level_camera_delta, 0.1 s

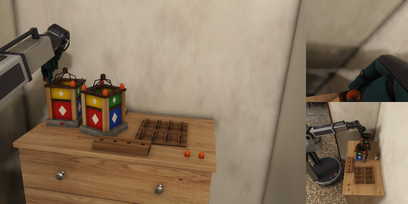R -449 326 1217, -2 100 1, -63 -2 78, 13, tips 14 33 122, 24 61 123, 6 62 123, -8 29 65, -17 30 58. Base. Camera 1492, 1 33 95, 100 -3 0

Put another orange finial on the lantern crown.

R500505500500500500487t501506498i500498500m500496499r499500498l501500501
